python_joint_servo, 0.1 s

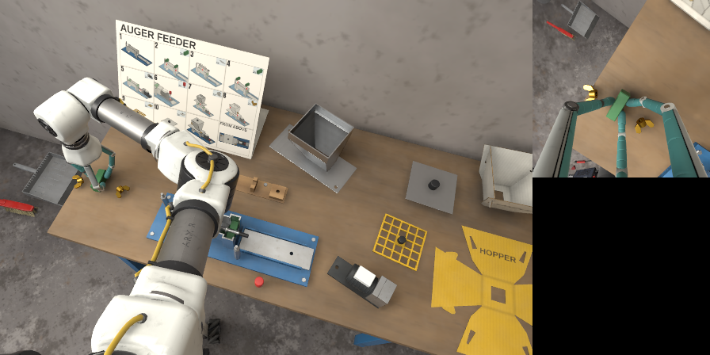R joints 60 13 -76 69 -118 81 -23, 547 68 25, 2 8 -100, -25 -96 -9, 22, tips 0 -20 202, 13 9 199, -13 9 199. Torso joints 451. Base. Camera 72 -327 933, 46 -6 -89, -5 -100 4
arm.servo_j([1.055, 0.232, -1.321, 1.202, -2.052, 1.414, -0.396])
arm.gripper.move(0.022)
arm.move_thumb(0.000, -0.020, 0.202)
arm.move_index(0.013, 0.009, 0.199)
arm.move_middle(-0.013, 0.009, 0.199)
torso.move(0.451)
base.move(0.000, 0.000, 0.000)

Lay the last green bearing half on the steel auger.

arm.gripper.move(0.006)
arm.move_thumb(0.000, -0.016, 0.201)
arm.move_index(0.010, 0.004, 0.198)
arm.move_middle(-0.010, 0.004, 0.198)
